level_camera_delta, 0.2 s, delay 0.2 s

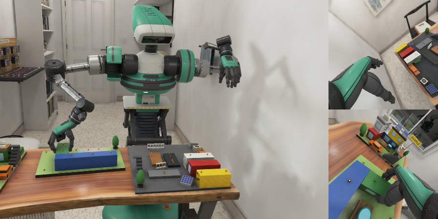R -430 514 1179, 0 100 -1, -96 0 -29, 46, tips 14 15 124, 23 76 125, 6 76 125, -11 43 55, -22 42 51. L 308 211 1375, -1 100 0, -18 0 98, 96, tips 15 12 123, 21 -106 124, 4 -106 125, -13 -107 122, -28 -104 102. Base. Camera 1336, 1 25 97, 100 -5 0

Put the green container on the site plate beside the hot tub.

R500492500500500500511t500494500i500507500m500507500r500499502l500499501 L500500500 B500500500
